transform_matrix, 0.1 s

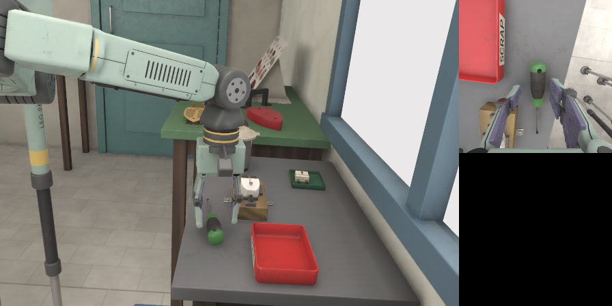R 657 9 750, 0 0 -100, -89 -45 0, 53. Base. Camera 879 -623 1123, -29 89 -35, 94 33 6
matrix: 0.451 -0.893 0.005 0.657 -0.893 -0.451 0.001 0.009 0.001 -0.005 -1.000 0.750; gripper: 0.053
base: 0.000 0.000 0.000

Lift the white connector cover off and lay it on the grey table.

matrix: 0.419 -0.908 0.005 0.660 -0.908 -0.419 0.001 0.033 0.001 -0.005 -1.000 0.786
